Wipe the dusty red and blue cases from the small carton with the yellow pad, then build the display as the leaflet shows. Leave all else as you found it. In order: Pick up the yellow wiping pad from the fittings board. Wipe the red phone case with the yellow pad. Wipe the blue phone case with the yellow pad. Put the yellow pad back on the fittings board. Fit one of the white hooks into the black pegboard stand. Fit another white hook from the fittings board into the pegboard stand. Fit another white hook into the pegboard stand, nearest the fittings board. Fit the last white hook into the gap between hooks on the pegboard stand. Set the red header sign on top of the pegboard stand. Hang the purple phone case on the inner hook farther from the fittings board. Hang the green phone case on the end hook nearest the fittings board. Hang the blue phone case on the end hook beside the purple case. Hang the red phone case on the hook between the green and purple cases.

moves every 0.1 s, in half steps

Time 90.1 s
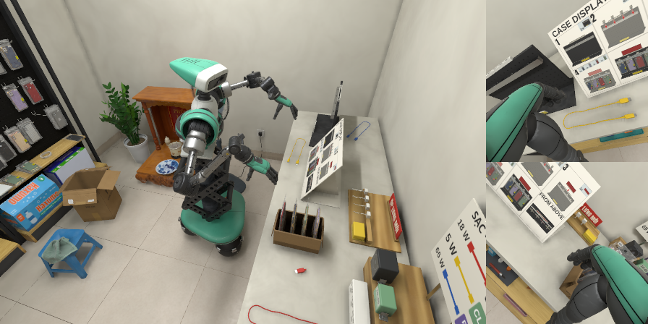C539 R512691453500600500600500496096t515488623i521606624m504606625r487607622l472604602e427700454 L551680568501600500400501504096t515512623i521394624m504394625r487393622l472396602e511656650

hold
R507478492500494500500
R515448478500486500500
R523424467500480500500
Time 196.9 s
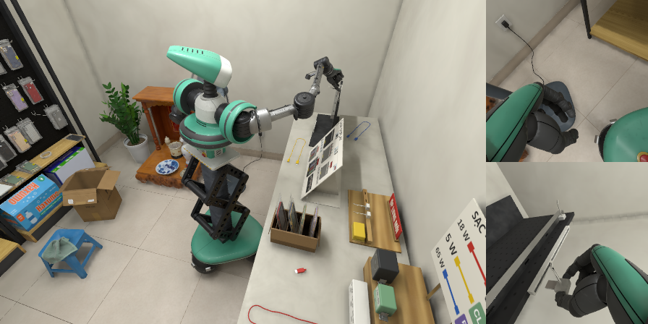C539 R630654604557579479534501594010t515529624i515564626m507544569r490541561l479540555e563635517 L447818621499595467443473422017t515469624i524438625m506438625r490460566l479461560e384697617

R494562566t500503499i501495499
R512578530i500496499m499500501r500500501l500500501
R524574502t500503499i500498499
R520552491t500502499m500500502r500499502l500499502
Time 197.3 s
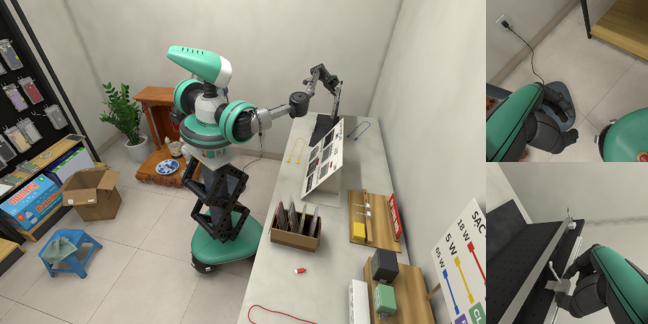C539 R632668613558579479534500594010t515528624i515564626m506544569r490541561l478540555e560641525 L447818621499594467443473422017t515469624i524438625m506438625r490460566l479461560e383697617

R509524493t500502500m500500502r500499502
R500504500t500505499i500495499
Rt501509498i501491498m500500499r500501499l501501499
Rt501510498m500500497r500500497l501501498
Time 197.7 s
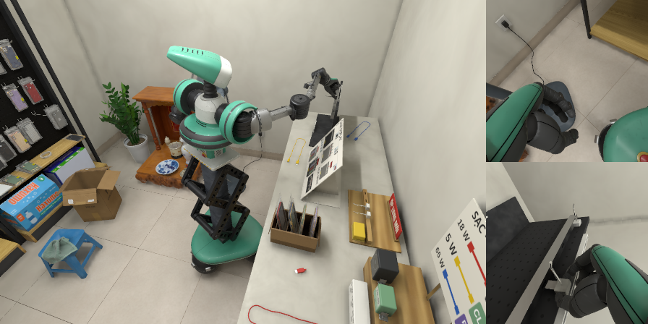C539 R633671612558579479534500594010t515528624i515564625m506543570r490540563l478539556e561642525 L447818621499595467443473422017t515469624i524438625m506438625r490460566l479461560e383697617

Rt500508498i501492498r500500497l501501498
R500500498t500506499i501493499m500500497r500500497l500500498
Rt500505499i501495499m500501498r500501498l500501498
R500500498502502502500t501503500i501496499m500501500r500501500l500501500
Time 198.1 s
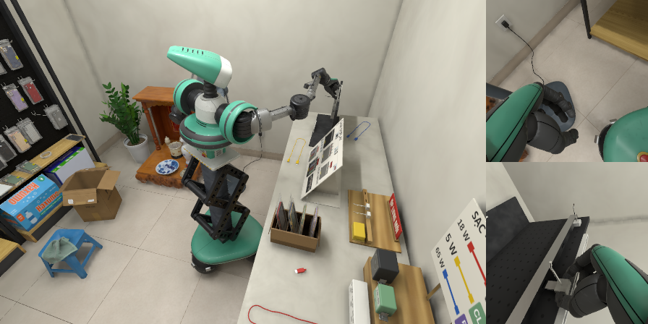C539 R633671612558579479534500594010t515529624i515563626m506544566r490541559l479540553e561642524 L447818621499595467443473422017t515469624i524438625m506438625r490460566l479461560e383697617

R505502497505502507500i500497499m500500502r500500502l500500502
R505506497505500507500t500503499i500498499m500499503r500500503
R503508496t500502499m500499503l500499502
R500510498m500500503r500500502l501499502
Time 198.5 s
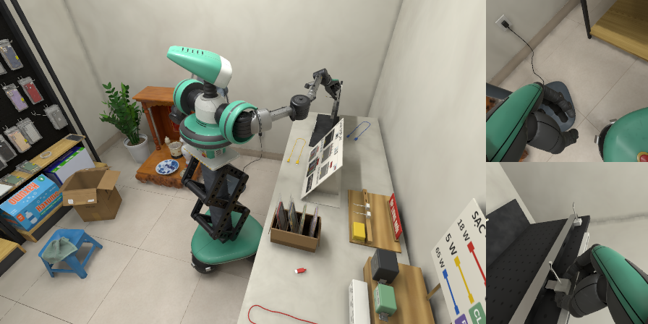C539 R633673612555581481534499594011t515528624i515564626m507543569r490541561l478540555e561643524 L447818621499595467443473422017t515469624i524438625m506438625r490460566l479461560e383697617

R500510500t500503499r500499502
R500508500t500507499i501494499r500500501
Rt500509498i501492498m500500498r500500498l500501498
Ri501491498m500500497l500500498
